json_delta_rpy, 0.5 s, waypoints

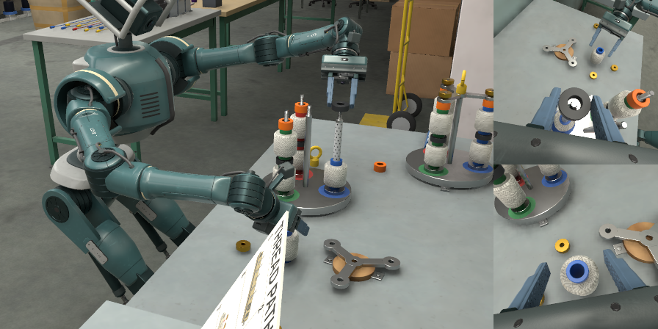R 593 -311 89, 16 72 -67, 98 -22 0, 76. L 631 -3 273, 13 -73 -67, -98 -17 0, 43. Base. Camera 879 -1309 698, -32 85 -41, 93 36 0

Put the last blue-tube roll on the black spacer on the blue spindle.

{"right": {"position": {"x": -0.3, "y": 0.3, "z": -46.1}, "rotation": {"roll": 0.2, "pitch": -0.4, "yaw": 0.1}, "grip": 0.35}, "left": {"position": {"x": 0.3, "y": -0.3, "z": -88.2}, "grip": 0.30}}
